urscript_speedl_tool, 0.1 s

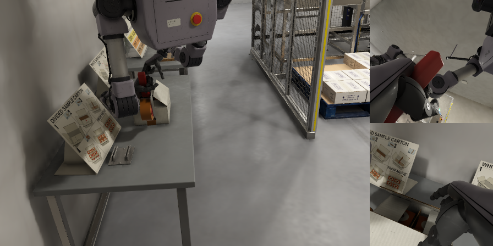R -227 608 1757, -2 92 -39, -100 -3 -1, 72, tips 15 -12 123, 26 105 124, 5 44 75, -11 40 66, -27 37 59. L -171 522 1449, 98 -14 -14, -2 64 -77, 0, tips 14 -33 121, 20 -31 78, 5 -34 77, -10 -27 74, -25 -29 70. Base. Camera 814, -3 46 89, 100 7 0

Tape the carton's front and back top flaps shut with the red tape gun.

speedl(in_tool([-0.094, 0.037, 0.059, 0.16, -0.01, 0.10]), a=5) # right
rq_move(66) # right
set_thumb([0.000, 0.000, 0.000]) # right
set_index([0.000, 0.000, 0.000]) # right
set_middle([0.000, 0.000, 0.000]) # right
set_ring([0.000, 0.000, 0.000]) # right
set_little([0.000, 0.000, 0.000]) # right
speedl(in_tool([0.000, 0.000, 0.000, 0.00, 0.00, 0.00]), a=5) # left
rq_move(255) # left
set_thumb([0.000, 0.000, 0.000]) # left
set_index([0.000, 0.000, 0.000]) # left
set_middle([0.000, 0.000, 0.000]) # left
set_ring([0.000, 0.000, 0.000]) # left
set_little([0.000, 0.000, 0.000]) # left
set_base([0.000, 0.000, 0.00])
